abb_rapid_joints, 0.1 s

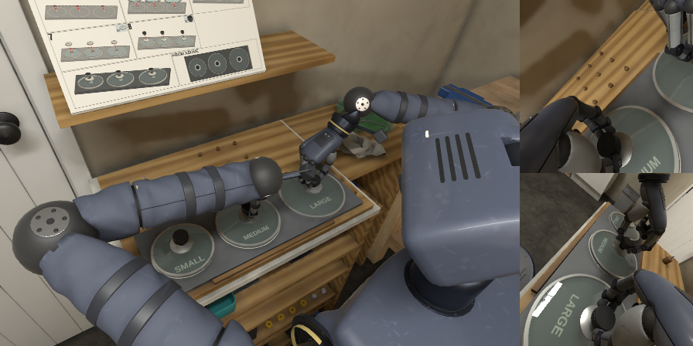R joints 103 63 -96 114 121 -63 -40, 434 -177 83, -1 0 -100, 6 100 0, 26, tips 14 26 124, 24 68 126, 7 68 125, -10 40 61, -21 39 55. L joints 107 30 -96 127 67 -80 87, 439 23 83, 0 1 -100, -97 25 1, 26, tips 16 -27 125, 24 -67 125, 6 -68 125, -10 -40 63, -21 -39 57. Torso joints 524. Base. Camera 11 306 671, 59 -43 -68, -54 -84 5
T_ROB_R: MoveAbsJ [103.3,62.8,-96.2,114.1,120.9,-63.5,-40.4], vmax, fine, tool0;
T_ROB_R: g_MoveTo 26.4;
T_ROB_R: Set_thumb [14.0,26.5,124.3];
T_ROB_R: Set_index [23.7,67.6,125.6];
T_ROB_R: Set_middle [6.7,68.0,125.0];
T_ROB_R: Set_ring [-9.6,39.7,61.3];
T_ROB_R: Set_little [-20.9,39.4,55.5];
T_ROB_L: MoveAbsJ [107.4,29.6,-96.0,127.0,66.9,-79.6,87.0], vmax, fine, tool0;
T_ROB_L: g_MoveTo 25.9;
T_ROB_L: Set_thumb [15.8,-26.8,124.5];
T_ROB_L: Set_index [23.9,-67.5,125.5];
T_ROB_L: Set_middle [5.8,-67.9,125.4];
T_ROB_L: Set_ring [-9.7,-40.0,62.6];
T_ROB_L: Set_little [-21.0,-38.9,56.5];
Set_torso [523.6];
Set_base [0.0,0.0,0.0];

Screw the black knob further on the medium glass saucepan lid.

T_ROB_R: MoveAbsJ [107.0,66.9,-99.1,122.8,105.9,-55.7,-11.7], vmax, fine, tool0;
T_ROB_R: g_MoveTo 11.4;
T_ROB_R: Set_thumb [15.7,37.8,121.8];
T_ROB_R: Set_index [22.9,62.3,124.5];
T_ROB_R: Set_middle [6.5,62.1,123.1];
T_ROB_R: Set_ring [-9.7,39.8,59.2];
T_ROB_R: Set_little [-20.8,39.4,54.0];
T_ROB_L: MoveAbsJ [104.5,37.4,-94.7,125.7,72.3,-63.2,55.7], vmax, fine, tool0;
T_ROB_L: g_MoveTo 10.8;
T_ROB_L: Set_thumb [15.7,-38.5,121.5];
T_ROB_L: Set_index [23.3,-62.7,124.5];
T_ROB_L: Set_middle [5.6,-61.7,123.4];
T_ROB_L: Set_ring [-9.7,-40.1,60.3];
T_ROB_L: Set_little [-20.2,-39.3,55.1];
